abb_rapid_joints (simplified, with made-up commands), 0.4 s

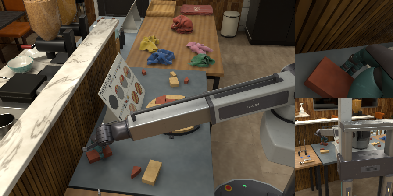R joints -27 77 290 -37 -66 80, 812 282 824, 0 0 -100, 76 -65 0, 53, tips 15 13 122, 24 81 123, 6 81 123, -9 31 78, -18 32 70. Torso joints 700. Base. Camera 277 969 1745, 31 -75 -59, -93 -37 -2
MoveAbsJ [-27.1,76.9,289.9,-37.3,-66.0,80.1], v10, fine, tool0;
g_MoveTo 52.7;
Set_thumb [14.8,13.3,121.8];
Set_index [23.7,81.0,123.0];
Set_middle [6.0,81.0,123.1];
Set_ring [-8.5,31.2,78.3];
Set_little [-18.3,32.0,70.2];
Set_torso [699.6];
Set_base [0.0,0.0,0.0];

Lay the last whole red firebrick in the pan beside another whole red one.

g_MoveTo 34.9;
Set_thumb [16.8,35.3,117.4];
Set_index [22.7,68.7,122.1];
Set_middle [6.1,68.4,120.2];
Set_ring [-8.5,30.0,72.9];
Set_little [-15.9,30.7,64.9];
Set_base [0.0,0.1,0.0];
